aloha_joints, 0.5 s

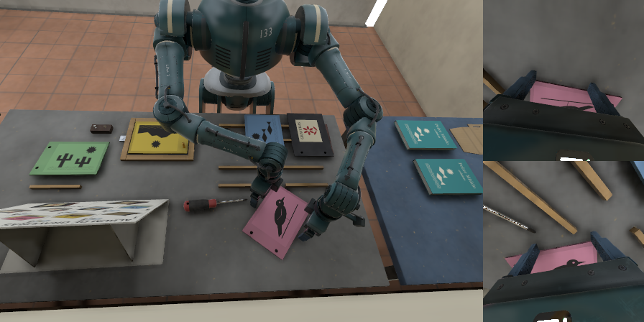R joints 78 -2 -83 66 76 -90 13, 490 75 884, 2 2 -100, -81 59 0, 100. L joints 76 27 -75 60 76 -92 -96, 594 217 884, -1 -1 -100, 81 -59 0, 100. Torso joints 377. Base. Camera 797 -51 1583, -52 7 -85, 2 100 7
[1.333, 0.478, -1.304, 1.040, 1.327, -1.601, -1.674, 0.91, 1.359, -0.036, -1.453, 1.152, 1.319, -1.575, 0.230, 0.91, 0.377, 0.000, 0.000, 0.000]

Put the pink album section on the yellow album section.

[1.305, 0.479, -1.308, 1.076, 1.313, -1.579, -1.646, 0.91, 1.342, -0.084, -1.462, 1.065, 1.303, -1.547, 0.193, 0.91, 0.376, 0.000, 0.000, 0.000]
